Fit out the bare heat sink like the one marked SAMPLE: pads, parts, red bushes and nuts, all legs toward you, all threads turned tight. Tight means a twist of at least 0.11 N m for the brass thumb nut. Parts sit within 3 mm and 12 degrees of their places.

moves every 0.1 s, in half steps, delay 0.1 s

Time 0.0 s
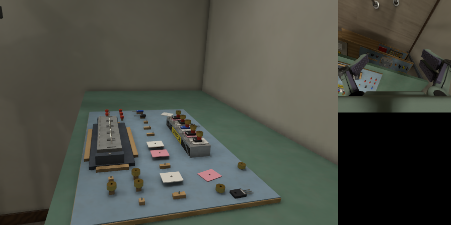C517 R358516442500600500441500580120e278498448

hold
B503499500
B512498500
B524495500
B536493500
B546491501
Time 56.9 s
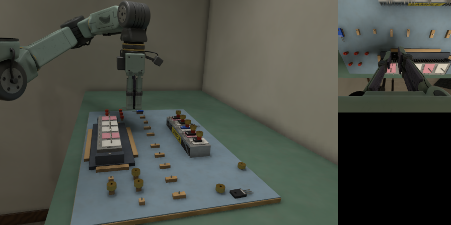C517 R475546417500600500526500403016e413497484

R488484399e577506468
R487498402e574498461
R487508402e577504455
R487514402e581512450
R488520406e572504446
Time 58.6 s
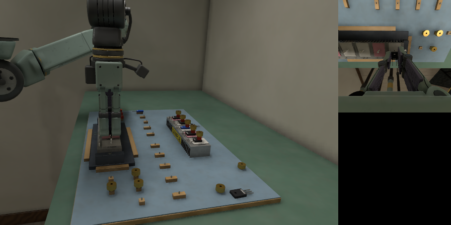C517 R469549374500600500526500403016e448499461

R500512500
R500512500
R500510500
R500510500
R500510500
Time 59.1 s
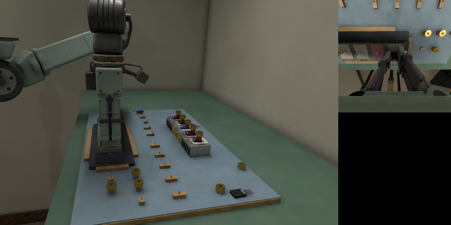C517 R469552374500600500525500403016e449500462

R500510500
R500510500
R500508500
hold
hold
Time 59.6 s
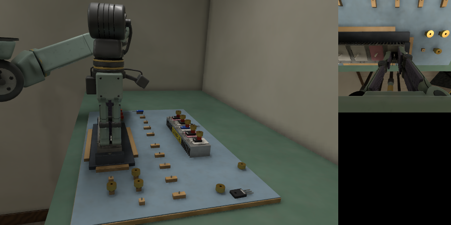C517 R469555374500600500525500403016e449501462

hold
R500500500500500500510
R500502500500500500507
hold
hold
R500494500
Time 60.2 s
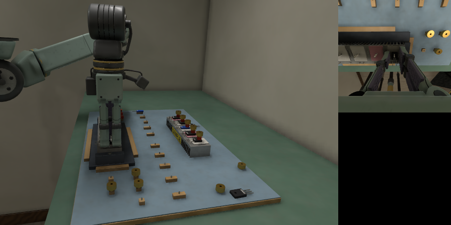C517 R469555374500600500525500403023e449501462

R500482500
R500468500
R500456500
R500456500500500500516
R500470500
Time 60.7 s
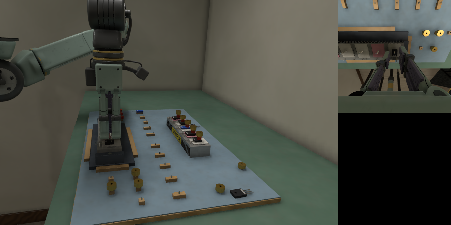C517 R469549374500600500525500403023e448498461

R508482509
R520494525501502502500
R537500542500506500500e490524523
R553502562500510500500e484530531
R565500576500510500500e479532535
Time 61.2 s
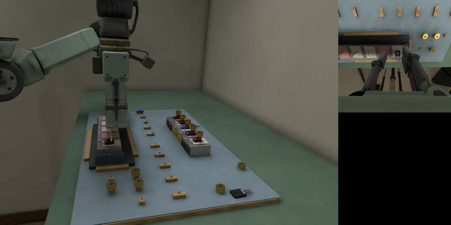C517 R473544378500600500523500403039e446499464

R570500583500512500500e480530532
R570500583502512499500e480520526
R571502584502512499500e472492520
R571500584502512499500e476488515
R571500584502512499500
